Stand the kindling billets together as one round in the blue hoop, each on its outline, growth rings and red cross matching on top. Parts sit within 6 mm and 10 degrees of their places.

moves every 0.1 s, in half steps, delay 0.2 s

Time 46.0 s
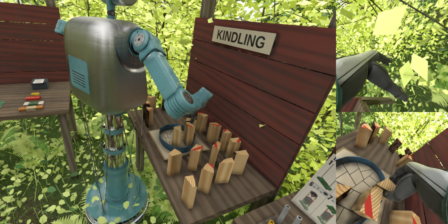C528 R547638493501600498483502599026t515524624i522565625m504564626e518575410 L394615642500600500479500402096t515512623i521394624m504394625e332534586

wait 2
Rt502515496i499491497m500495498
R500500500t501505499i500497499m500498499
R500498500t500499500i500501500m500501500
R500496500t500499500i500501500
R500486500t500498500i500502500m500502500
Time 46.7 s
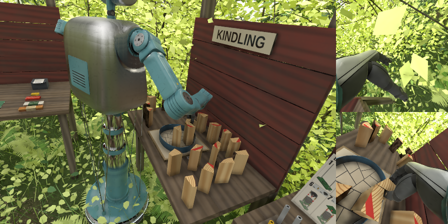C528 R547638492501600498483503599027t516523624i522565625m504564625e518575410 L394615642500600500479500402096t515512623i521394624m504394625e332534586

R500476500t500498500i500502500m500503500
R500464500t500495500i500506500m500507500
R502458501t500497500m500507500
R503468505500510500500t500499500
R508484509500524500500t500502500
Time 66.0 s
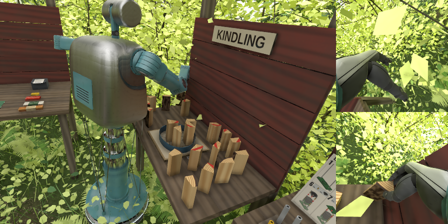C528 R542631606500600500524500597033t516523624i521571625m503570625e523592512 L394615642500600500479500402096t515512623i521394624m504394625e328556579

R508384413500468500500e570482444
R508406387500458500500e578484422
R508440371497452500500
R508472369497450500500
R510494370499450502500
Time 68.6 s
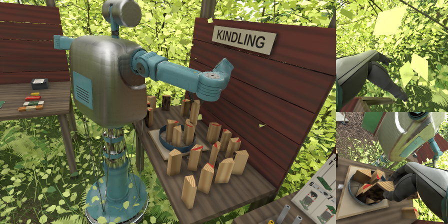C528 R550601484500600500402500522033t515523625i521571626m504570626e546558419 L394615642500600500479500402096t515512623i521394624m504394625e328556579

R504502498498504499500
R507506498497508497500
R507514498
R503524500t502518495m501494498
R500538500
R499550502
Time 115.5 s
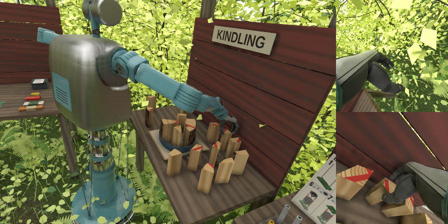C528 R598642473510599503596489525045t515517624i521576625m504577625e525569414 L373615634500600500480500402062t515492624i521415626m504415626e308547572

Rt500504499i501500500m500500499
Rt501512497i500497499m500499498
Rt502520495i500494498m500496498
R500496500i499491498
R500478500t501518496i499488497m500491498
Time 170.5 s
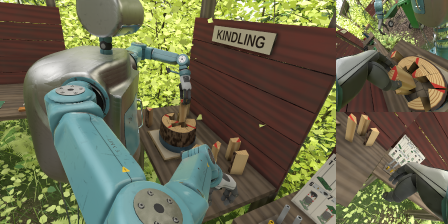C528 R551629350500600498596500528039t515520625i521574626m504573625e499557281 L532605490501600501473499596040t515482624i521427626m504427625e461551537

hold
hold
L500514497498500499500
L501530496
L500548497
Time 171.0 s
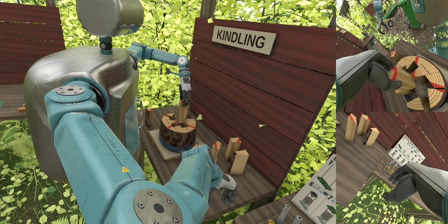C528 R551629350500600498596500528039t515520625i521574626m504573625e499557281 L532608489501600501473500596040t515482624i521427626m504427625e462551537

L500562497
L500568497
L501568498498502499500
L501568498
L500564500500502500500
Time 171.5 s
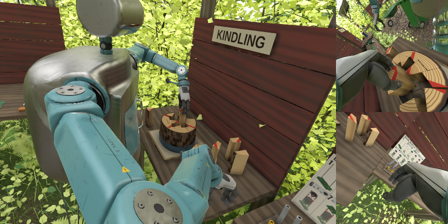C528 R551629350500600498596500528039t515520625i521574626m504573625e499557281 L532622489501600500473500596040t515482624i521427626m504427625e464553537

L498552499
L498538499500504500500
L501524498
L500514500
hold
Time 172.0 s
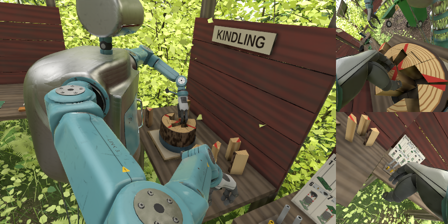C528 R551629350500600498596500528039t515520625i521574626m504573625e499557281 L532636488501600500476501597040t515482624i521427626m504427625e470556536

hold
L500502500t501486498i499510498m500505499
Lt500495500i500503500m500502500
L500500500t500501500i500499500m500499500
L500496500t500501500m500498500
L500490500t500501500i500498500m500498500
L500480500t500502500i500498500m500497500
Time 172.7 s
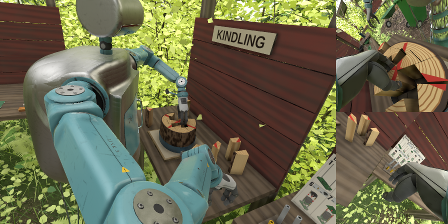C528 R551629350500600498596500528039t515520625i521574626m504573625e499557281 L532637488501600500476501597043t515484625i521425626m504426626e470556536

L500470500t500505500i500494500m500494500
L501466498t500504500i500495500
L512474495500494500500t500501500i500497500
L530488486500486500500
L563496469500470500500
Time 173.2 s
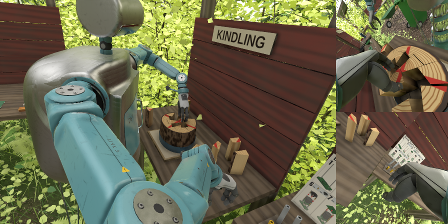C528 R551629350500600498596500528039t515520625i521574626m504573625e499557281 L533630488501600500474501597053t515488625i521420626m504420626e468555536

L593500455502452501500
L613500446502442501500
L624500442500438500500
L627500439498436499500e601518457
L628500438500436497500
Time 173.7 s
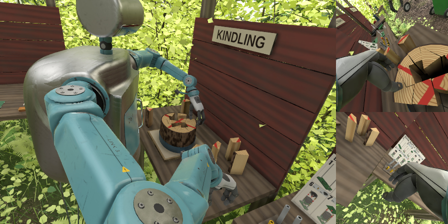C528 R551629350500600497596500528039t515520625i521574626m504573625e499557281 L557630476500600501437499578052t515487625i521420626m504420626e485560532

L628502438501436498500
L627506439501434498500
L624512442500436497500
L615516447500440497500
L587516458501454498500
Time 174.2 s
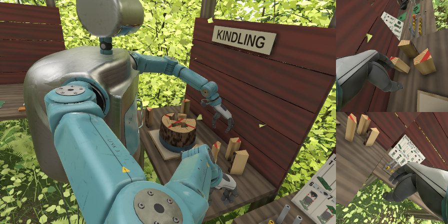C528 R551629350500600497596500528039t515520625i521574626m504573625e499557281 L587630462499600500406499535052t515487625i521420626m504420626e508564518

L556512474501470498500e543508437
L527506489501486498500
hold
hold
hold
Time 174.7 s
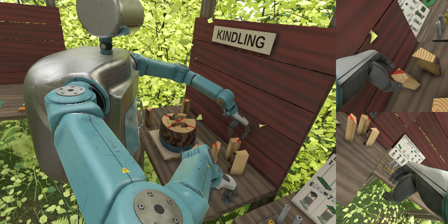C528 R551629350500600498596500528039t515520625i521574626m504573625e499557281 L604633454499600500400499506052t515487625i521420626m504420626e522569498

hold
Lt500502500i500498500m500498500
Lt500506500i500494500m500494500
hold
hold
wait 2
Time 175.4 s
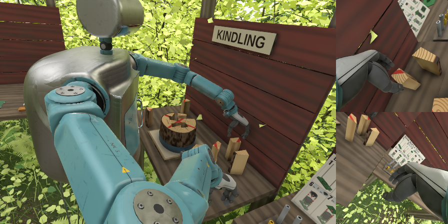C528 R551629350500600498596500528039t515520625i521574626m504573625e499557281 L604633454500600501400500507063t515492625i521414626m504414626e522569499

hold
L503508503500498500500
L503516505498496499500
L502526504
L502532501
L500530500
L498520499
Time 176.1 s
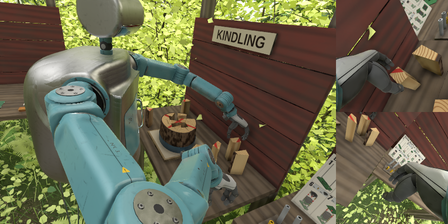C528 R551629350500600498596500528039t515520625i521574626m504573625e499557281 L604638455500600500400500505064t515492625i521414626m504414626e522571498

L498510499
hold
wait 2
Lt500494500i500505500m500506500
Lt500489500i500510500m500511500
Lt500488500i500511500m500512500
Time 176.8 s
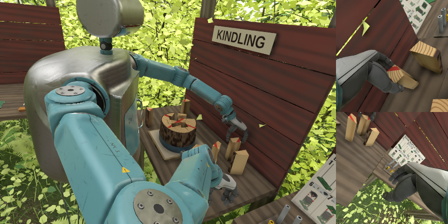C528 R551629350500600498596500528039t515520625i521574626m504573625e499557281 L604641455500600500400500505063t515492625i521414626m504414626e522573497

Lt500489500i500512500m500512500
Lt500499499i500502499m500501499
Lt500491499i499505499m500502499
Lt501482497i499508498m500503498
Lt501480496i499510498m500505498
L492486506t501480496i500512498m500508498
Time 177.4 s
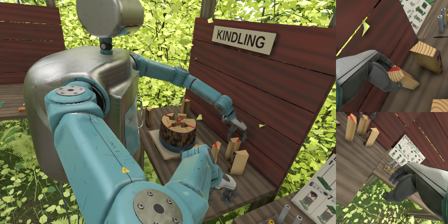C528 R551629350500600498596500528039t515520625i521574626m504573625e499557281 L604641455500600500400500505048t515485625i521423625m504423626e522573497

L476464516500502500500i500513498
L451428534
L418390557500504500500
L396366572500504500500e413428610
L385362576499504502500
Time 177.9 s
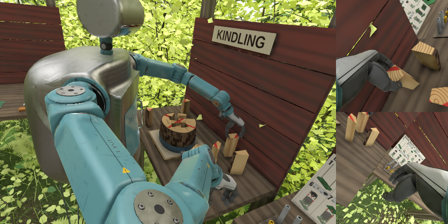C528 R552629350500600498596500528039t515520625i521574626m504573625e499557281 L597631460501600500400501506046t515484624i521423625m504423625e514566511

L381384577500506503500
L381420577500506503500
L382456579500506503500
L381482580
L382496579500504503500
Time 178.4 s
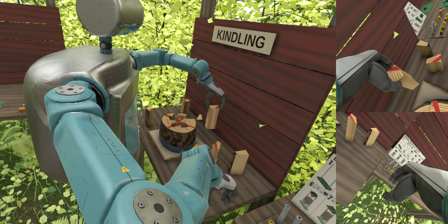C528 R551629350500600498596500528039t515520625i521574626m504573625e499557281 L566602480501600500401501510046t515484624i521423625m504423625e483553533

L386502574500506503500
L406502562e370492503
L433502546499502502500
L463500526499502502500
L484500510
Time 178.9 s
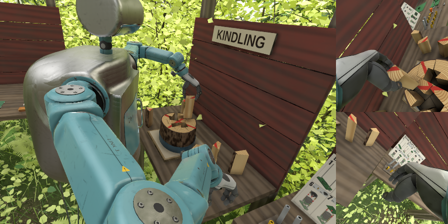C528 R551629350500600498596500528039t515520625i521574626m504573625e499557281 L540601497500600501401500514046t515484624i521423625m504423625e453550537

hold
hold
hold
hold
hold
hold
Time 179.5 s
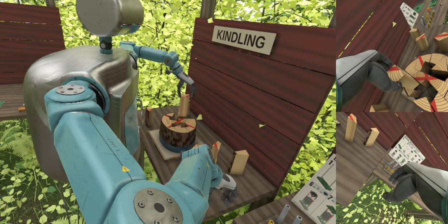C528 R551629350500600498596500528039t515520625i521574626m504573625e499557281 L535602501500600500401500515046t515484624i521423625m504423625e446550536

L500502500
L497504500498498499500
L497506500
L497510500
L498512499
L500512500
L500510500
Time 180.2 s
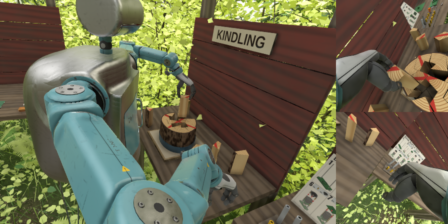C528 R551629350500600498596500528039t515520625i521574626m504573625e499557281 L535604501500600499401500514046t515484624i521423625m504423625e445550536

L500510500
L501512498
L501512498
L500508500
hold
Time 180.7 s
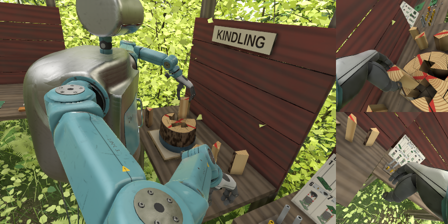C528 R551629350500600498596500528039t515520625i521574626m504573625e499557281 L535607500500600499401500514046t515484624i521423625m504423625e446550536

hold
hold
L500512500
L498528499
L498548499
L502560501
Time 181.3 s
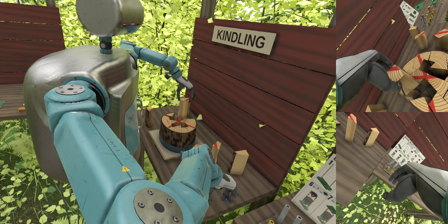C528 R551629350500600498596500528039t515520625i521574626m504573625e499557281 L535609501500600499401500514046t515484624i521423625m504423625e446550536

L503568500
L501568498
L500568500
L500564500
L500552500
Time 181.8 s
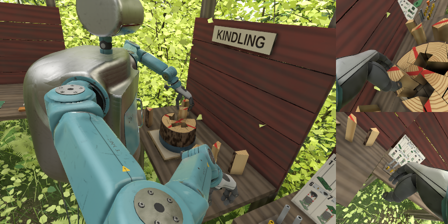C528 R551629350500600498596500528039t515520625i521574626m504573625e499557281 L535626500500600499401500514046t515484624i521423625m504423625e452551537

L502538501
L500524500
L500514500
hold
hold
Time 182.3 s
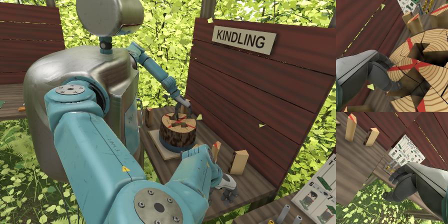C528 R551629350500600498596500528039t515520625i521574626m504573625e499557281 L535637501500600499401500514046t515484624i521423625m504423625e457553537

Lt501485498i500509499m501506499
Lt500495500i500503500m500502500
L500498500t500501500i500499500m500499500
L500496500t500501500i500499500
L500490500t500501500i500498500m500498500
L500480500t500502500i500498500m500498500
L500468500t500505500i500495500m500495500e482500500
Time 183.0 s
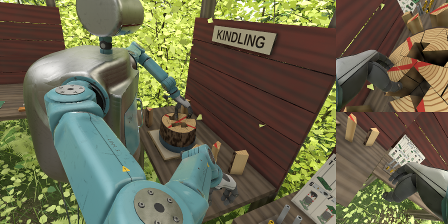C528 R551629350500600498596500528039t515520625i521574626m504573625e499557281 L535637501500600499401500514050t515486624i521422626m504422625e457553537

L499464502
L501472511500496500500t501502500
L504486524500492500500
L511496556500480500500
L516500589500468500500
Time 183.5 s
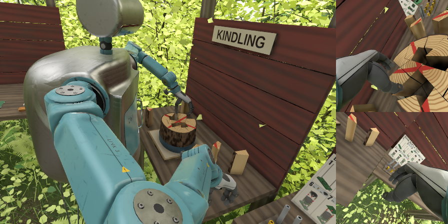C528 R551629350500600498596500528039t515520625i521574626m504573625e499557281 L535629503500600499401500511059t515490624i521417626m504417625e452552537

L520500616500460500500
L521500627500458500500
L522500630501456498500e504506501
L522500630503454500500e514510502
L522504633502454501500
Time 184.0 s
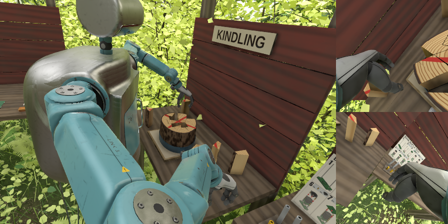C528 R551629350500600498596500528039t515520625i521574626m504573625e499557281 L540629529500600499402500481059t515490624i521417626m504417625e450551537

L523508631500456500500
L521512627500458500500
L520514616503460500500
L515512588503470500500
L511510556503480500500
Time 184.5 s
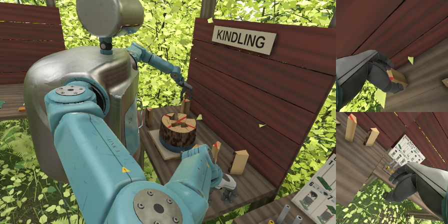C528 R551629350500600498596500528039t515520625i521574626m504573625e499557281 L546632566500600499420500441059t515490624i521417626m504417625e461554537

L504506527
hold
hold
L501500498500500500500
hold
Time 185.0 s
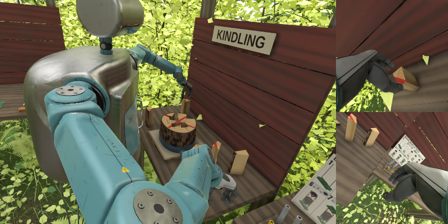C528 R551629350500600498596500528039t515520625i521574626m504573625e499557281 L547633574500600500425500434059t515490624i521417626m504417625e466555537

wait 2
L503508500t500503500i500496500m500496500
L504516501
L503524500t500503500
L501528498
L500524500
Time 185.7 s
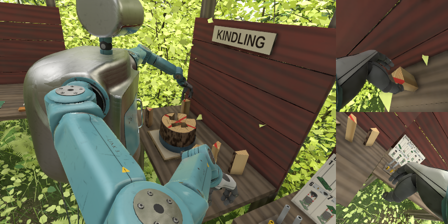C528 R551629350500600498596500528039t515520625i521574626m504573625e499557281 L548636574501600500425500434064t515493624i521413626m504413625e467555536

L500518500
hold
hold
hold
L500500500t500494500i500505500m500506500
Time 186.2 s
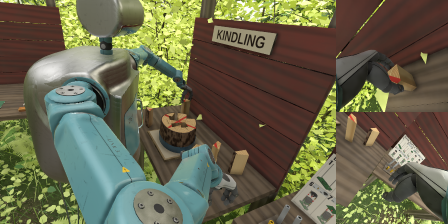C528 R551629350500600498596500528039t515520625i521574626m504573625e499557281 L548640574500600500425500434065t515493624i521413626m504413625e469556536

Lt500489500i500511500m500511500
Lt500488500i500511500m500512500
Lt500489500i500512500m500512500
Lt500498500i500501500m500501500
Lt500490499i499504499m501502499
Lt501482497i499507498m501503498
Lt501481497i499510498m500505498
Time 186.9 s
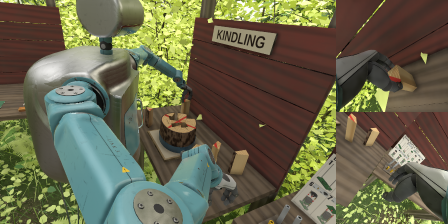C528 R551629350500600498596500528039t515520625i521574626m504573625e499557281 L548640573500600500425500434050t515487625i521422626m504422626e469556536

L499490492502504501500t501480496i500513498m500509498
L498470477502514501500
L494438451500530500500
L488404417497550500500
L486380392497564500500e415484502
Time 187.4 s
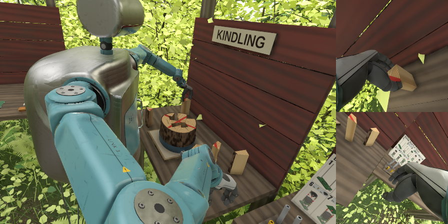C528 R552629350500600498596500528039t515520625i521574626m504573625e499557281 L547634568500600501418500442048t515485624i521423625m504422625e464554537

L486372379499574502500
L487384375499576502500
L485406375499578502500
L485436375497578500500
L485468375497578500500
